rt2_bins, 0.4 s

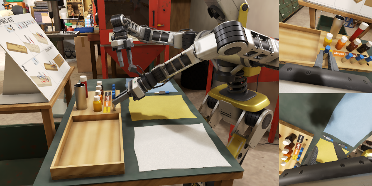R 376 -345 163, -5 20 -98, -97 -25 0, 51. L 559 -117 84, 72 -44 -53, -52 -85 0, 16. Base. Camera 937 634 453, -51 -78 -37, -83 55 -1

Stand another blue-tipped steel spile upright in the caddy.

0 128 128 128 128 128 128 137 127 128 122 128 128 128 255 128 128 128
